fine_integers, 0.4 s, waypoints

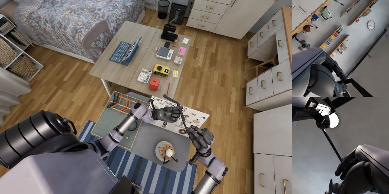R 377 -62 506, 9 97 22, 6 -23 97, 16, tips 15 31 125, 22 62 125, 5 62 126, -11 40 66, -27 37 60. L 415 35 519, 11 -23 97, -63 73 24, 0, tips 15 -38 124, 21 -56 125, 5 -45 63, -12 -43 55, -28 -40 50. Base. Head 44 67. Camera 202 40 1008, 28 27 -92, 69 -72 0
37674,-6241,50624,1722,19490,24526,1559,1534,3139,12450,2177,6194,12549,500,6200,12574,-1130,4007,6600,-2702,3750,5957,41476,3472,51877,2604,218,6999,0,1466,-3798,12373,2118,-5550,12496,500,-4497,6285,-1179,-4298,5533,-2778,-4027,5033,0,0,0,7680,11719

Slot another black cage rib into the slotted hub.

38112,-5740,50707,1009,19661,24677,1529,1540,3131,12449,2180,6127,12547,500,6141,12575,-1153,4006,6536,-2741,3799,5959,41466,3454,51892,2588,228,6999,0,2349,-6421,11160,1913,-2997,11089,500,-4500,6277,-1169,-4302,5526,-2736,-3951,5098,-14,-19,-4,7680,11719
